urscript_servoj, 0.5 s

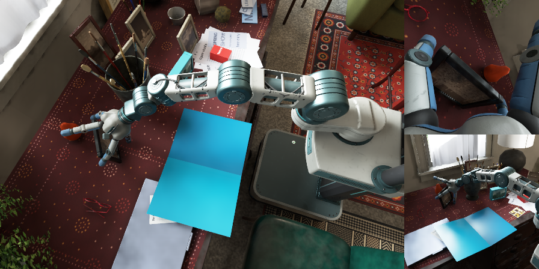R joints -13 -1 73 42 -19 12 80, 913 314 116, 64 49 -59, 60 -80 0, 160, tips 0 -92 158, 124 0 138, 0 92 157, -124 0 138. Torso joints 534. Camera 454 480 913, 12 -35 -93, -95 -31 -1
servoj([-0.2233, -0.0166, 1.2742, 0.7396, -0.3306, 0.2085, 1.3882])
rq_move(0)
set_thumb([0.000, -0.092, 0.158])
set_index([0.124, 0.000, 0.138])
set_middle([0.000, 0.092, 0.157])
set_ring([-0.124, 0.000, 0.138])
set_torso([0.534])

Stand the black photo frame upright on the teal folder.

rq_move(49)
set_thumb([0.000, -0.072, 0.160])
set_index([0.122, 0.000, 0.139])
set_middle([0.000, 0.063, 0.161])
set_ring([-0.121, 0.000, 0.141])
